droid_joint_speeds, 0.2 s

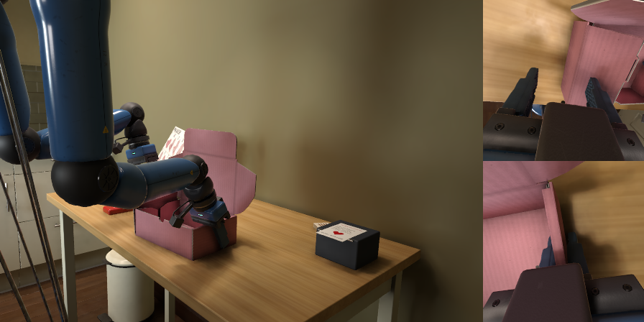R joints -17 -5 94 -10 -65 19, 481 -128 24, 43 -4 -90, 0 -100 4, 15. L joints 0 2 107 15 -103 5, 460 159 126, 10 -25 -96, 0 -97 25, 70. Torso joints 769. Base. Camera -183 -763 390, 75 64 -16, 66 -75 3

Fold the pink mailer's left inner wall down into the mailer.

[0.01, 0.00, 0.00, 0.01, 0.00, -0.01, 0.89, -0.48, 0.00, -0.18, -0.07, 0.29, 0.40, 0.26, 0.000, 0.000, 0.000, 0.00]
